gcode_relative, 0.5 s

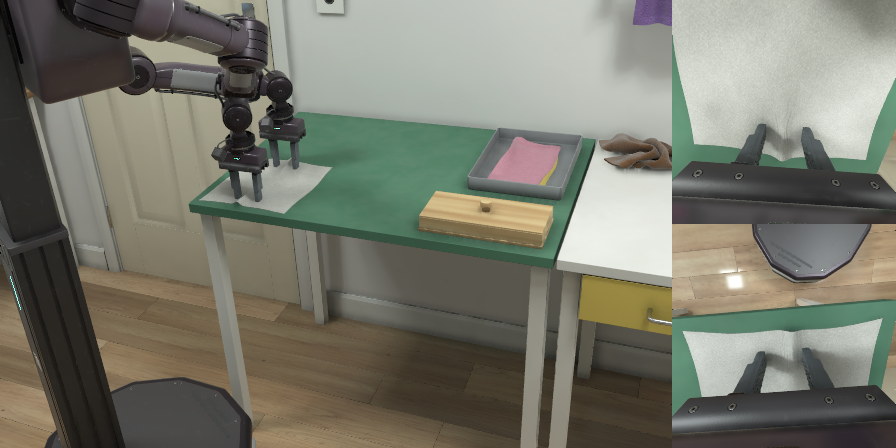R 403 79 13, 0 0 -100, -54 84 0, 46. L 567 173 13, 0 0 -100, -53 85 0, 45. Base. Camera -323 -1469 862, 46 74 -49, 82 -56 -7

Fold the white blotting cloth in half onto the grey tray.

T1 G91 G1 X0.4 Y0.1 Z0.0 A-0.1 B0.1 C0.1 S38.6
T2 G91 G1 X0.3 Y-0.5 Z0.0 A0.0 B-0.1 C0.0 S39.0
